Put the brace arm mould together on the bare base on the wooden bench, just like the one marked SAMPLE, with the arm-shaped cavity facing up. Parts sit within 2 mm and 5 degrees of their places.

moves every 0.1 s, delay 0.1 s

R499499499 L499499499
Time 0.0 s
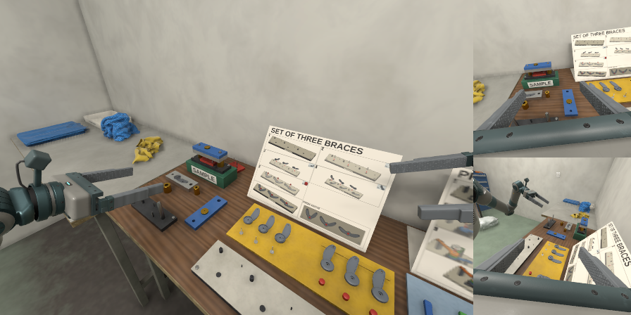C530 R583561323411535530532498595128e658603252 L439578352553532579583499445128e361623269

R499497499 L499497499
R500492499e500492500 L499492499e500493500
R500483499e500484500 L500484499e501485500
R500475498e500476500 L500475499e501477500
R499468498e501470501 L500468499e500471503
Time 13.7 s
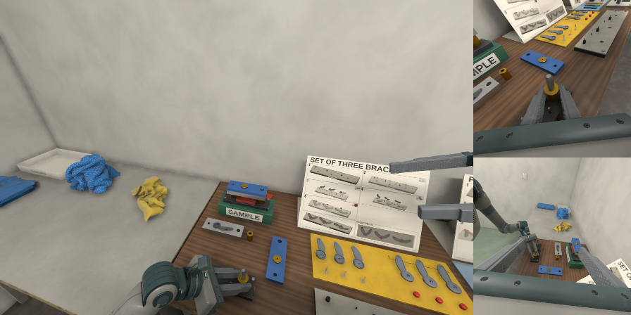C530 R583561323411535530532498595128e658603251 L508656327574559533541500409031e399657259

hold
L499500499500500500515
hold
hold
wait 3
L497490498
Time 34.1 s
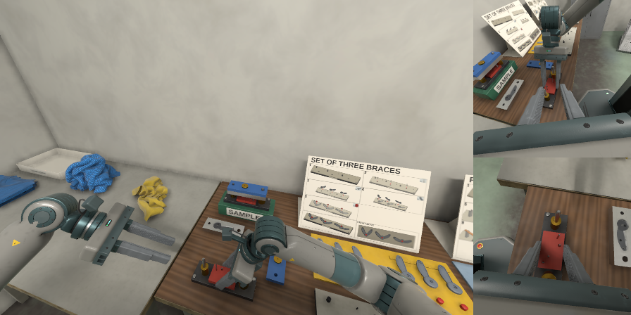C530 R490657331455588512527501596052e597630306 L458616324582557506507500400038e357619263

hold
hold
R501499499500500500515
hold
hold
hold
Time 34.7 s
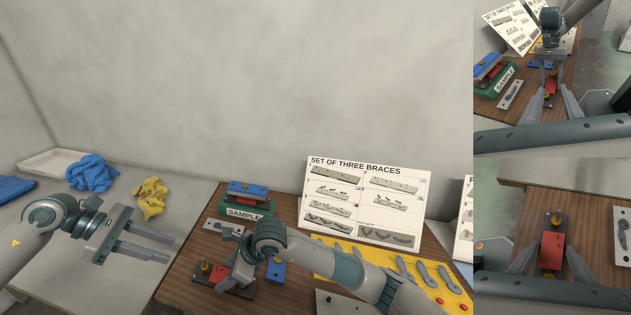C530 R490657331455588512527501596067e597631306 L458616325582557506507500400038e357619263

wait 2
R502489499 L505503508500500500531
R505477498 L509508518500501500500
R511460498 L516515531500504500500
R519451497 L520520541500507500500
R532449495500500503500 L524524549500509500500
R545454494501500505500 L525525553500510500500
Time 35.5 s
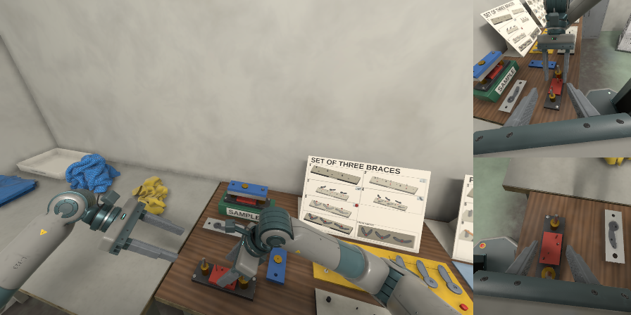C530 R493646330455588512527501596067e598626310 L462620334582557502503500400069e364623272

R557464493502500508500 L526526554501511500500
R563471492503499511500 L527526554501512501500
R565478492504499513500 L526527554501511501500
R566480492504500513500 L526527555501511501500
R566481492504500513500 L525528553501510501500
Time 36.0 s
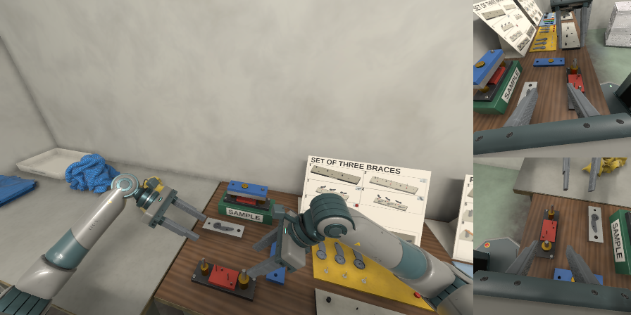C530 R515631328444582515527501596067e624618298 L473632357582556488485499401069e383626294

R566480492504500513500 L524528550501509501500
R566481492504500513500 L522527542501507501500
R565481493504500513500 L519524532
R560482493503500512500 L514520519
R553483494503500511500 L509515508
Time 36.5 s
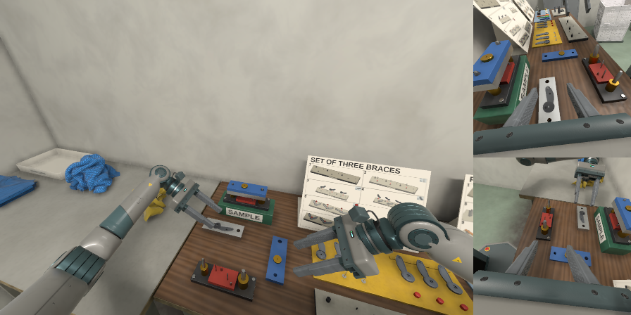C530 R543623324430568519527501596067e655602263 L482644377579556476472499404069e404620312

R547484495503500509500 L505510502501499500500
R542486495502500507500e520416462 L502506500
R536489496502500504500e512409478
R528491497501500502500e505423489
R520494498e500448496
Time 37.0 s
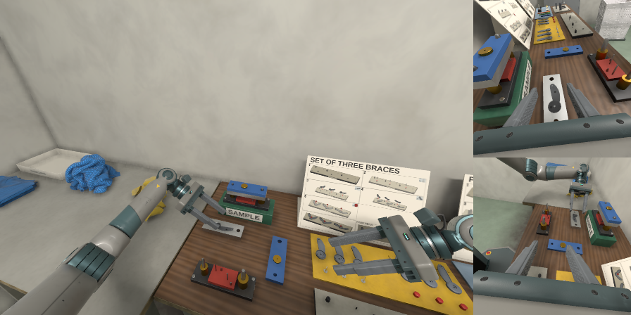C530 R564617323421558521527501596067e668568241 L485648380579557477472500404069e407620314

Re499477499
hold
hold
R500499498
hold
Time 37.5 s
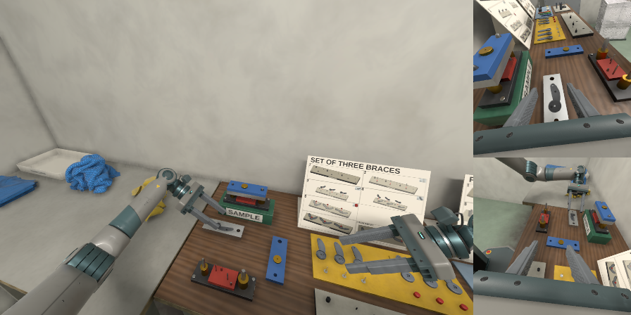C530 R569616323421557521527501596067e668554240 L485648380579557477473500404069e407620314

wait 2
R499499497 L498499499
hold
R499499497 L497498499
L498498499
R499499498
hold
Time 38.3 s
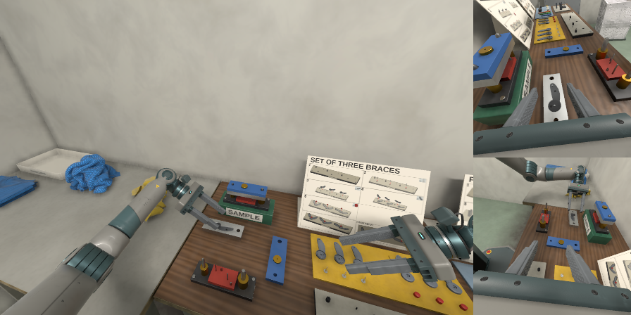C530 R569616323421557521527501596067e668554240 L485648380579557477473500404069e407620314

hold
L502506498
L505512497
L508519496500501500500
L508521496
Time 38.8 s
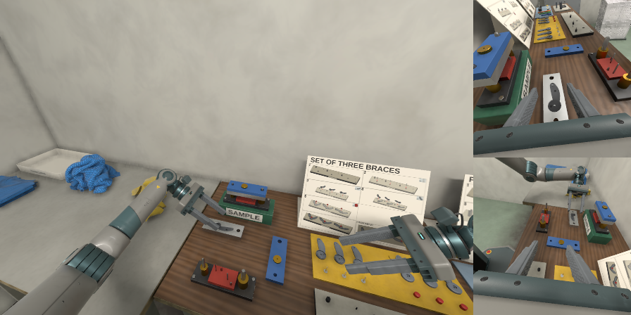C530 R569616323421557521527501596067e668554240 L486650380579557477473500404069e407621314

L507521496e512509498
L504519497
L502514498
L500509499
L500505499
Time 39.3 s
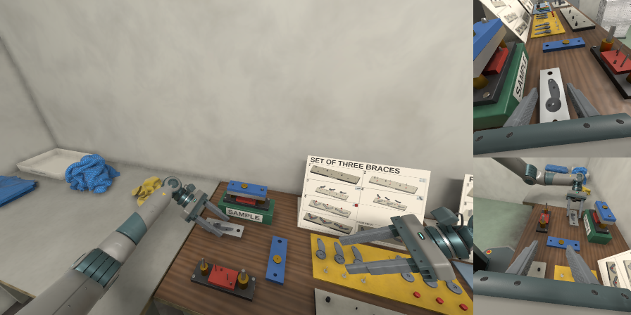C530 R569616323421557521527501596067e667554240 L488659379579557477472500404069e411624313

L500502499
hold
hold
L499499499500500500460
L499499499500500500460
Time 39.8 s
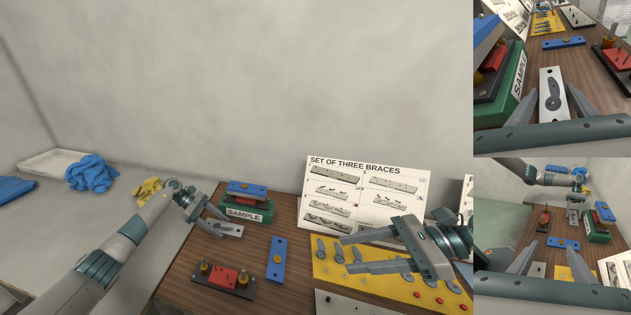C530 R569616323421557521527501596067e668554240 L489660379579557477472500404069e411624312

L499499499500500500460
L499499499500500500490
L499499499500500500490
L499499499500500500490
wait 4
L499490499
L500480497
L500467489
L501460479
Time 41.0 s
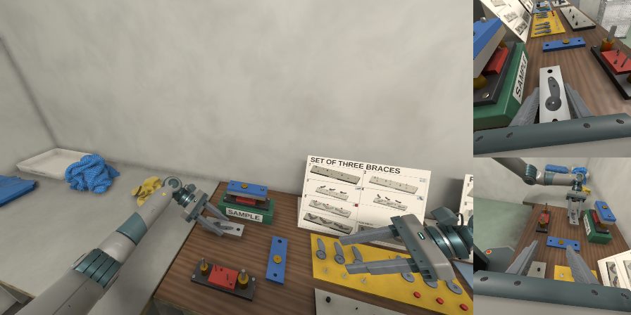C530 R569616322421557521527501596067e668554239 L489657378579557477472500404056e411624312

L500459465
L502462454500500499500
L502468446
L503472442e477516473
L503476440
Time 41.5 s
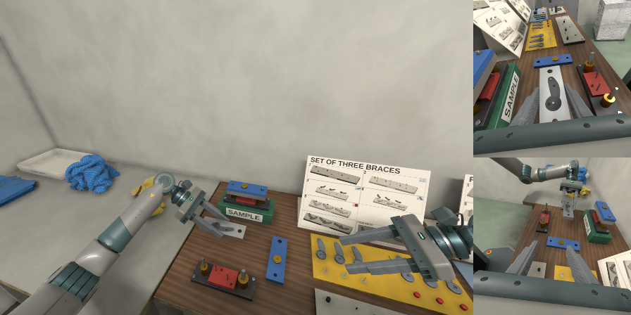C530 R569616323421557521526501596067e668554240 L490642362578558478473500404056e400627306

L503477440
L503480443499500499500
L502482446
L502488453
L501494462
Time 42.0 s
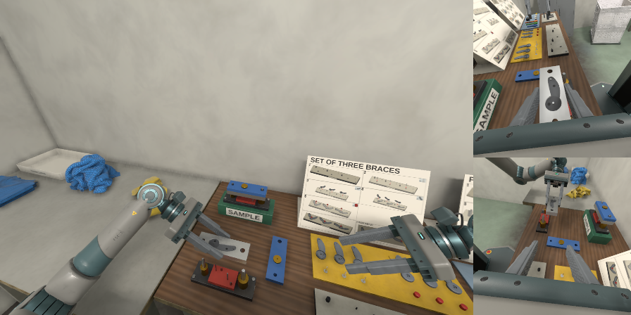C530 R569616323421557521526501596067e668554240 L492634338579558478473500404056e391632294

L501501474
L500506486
hold
L499503498
hold
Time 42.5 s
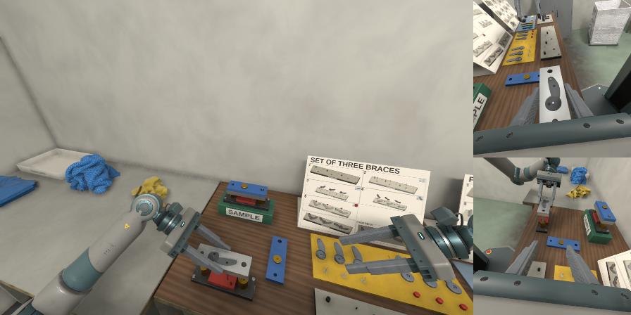C530 R569616323421557521527501596067e668554240 L492635330579557478473500404056e388634289

hold
hold
L499503500
L498507500
L499510500
L499509499
